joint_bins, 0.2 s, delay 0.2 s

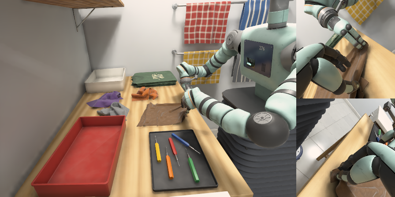R joints 20 43 -22 124 103 -97 -14, 348 -146 801, 0 3 -100, -2 100 3, 0, tips 12 34 105, 18 41 105, 4 40 105. L joints 59 42 -67 108 92 -38 -16, 398 -45 824, 1 -34 -94, -2 94 -34, 30, tips 12 -18 104, 18 -61 105, 3 -61 105. Torso joints 211. Base. Camera 619 715 1258, -4 -90 -43, -100 6 -5

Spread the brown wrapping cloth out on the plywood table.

127 130 128 129 128 128 128 0 128 128 128 128 128 128 128 128 128 124 125 128 122 131 131 117 95 128 128 128 128 128 128 128 128 128 128 128 128 128
